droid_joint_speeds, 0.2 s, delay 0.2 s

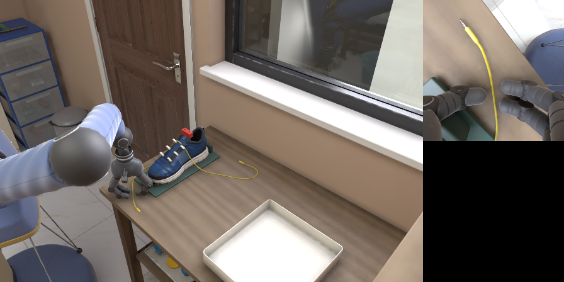R joints 137 46 -127 141 -66 19 22, 507 -236 2, 0 0 -100, -92 40 0, 18, tips 0 -21 158, 15 19 160, -15 19 160. Torso joints 398. Base. Camera 374 -1256 961, 33 74 -59, 91 -42 -2

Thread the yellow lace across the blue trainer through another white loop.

[0.00, 0.00, 0.00, 0.00, 0.00, 0.00, 0.00, 0.95, 0.000, 0.000, 0.000, 0.000, 0.000, 0.000, 0.000, 0.000, 0.000, 0.000, 0.000, 0.000, 0.00]
